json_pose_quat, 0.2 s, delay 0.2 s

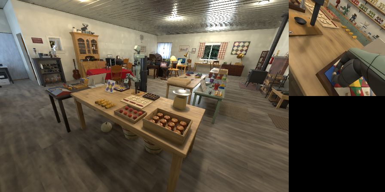R 450 26 46, 1 0 -100, 94 35 1, 3, tips 19 38 148, 22 68 150, 8 53 80, -14 50 71. Base. Camera 2026 1592 756, -76 -53 -38, -58 81 3
{"arm": {"position": [0.450, 0.026, 0.046], "rotation": [0.005, 0.572, 0.820, 0.002], "gripper": 0.003, "thumb": [0.019, 0.038, 0.148], "index": [0.022, 0.068, 0.150], "middle": [0.008, 0.053, 0.080], "ring": [-0.014, 0.050, 0.071]}, "base": [0.000, 0.000, 0.000]}

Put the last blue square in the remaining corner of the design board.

{"arm": {"position": [0.450, 0.026, 0.059], "gripper": 0.012, "thumb": [0.019, 0.033, 0.148], "index": [0.021, 0.077, 0.150], "middle": [0.008, 0.051, 0.084], "ring": [-0.014, 0.049, 0.076]}}
